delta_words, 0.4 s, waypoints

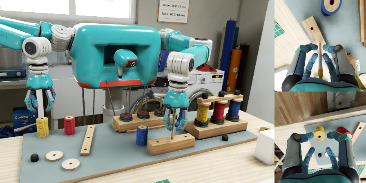R -331 298 753, 0 100 0, 86 0 -52, 50, tips 0 -32 123, 32 0 123, 0 32 123, -32 0 123. L 139 319 691, -1 100 1, -69 -1 73, 22, tips 0 18 123, 18 0 123, 0 -18 123, -18 0 123. Base. Camera 422, 1 28 96, 100 -5 0

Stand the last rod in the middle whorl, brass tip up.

R close 1t500499500i500500500m500500500r500500500 L down 22 tipaway 0 close 1t500500500i500500499m500500500r499500500 B500500500
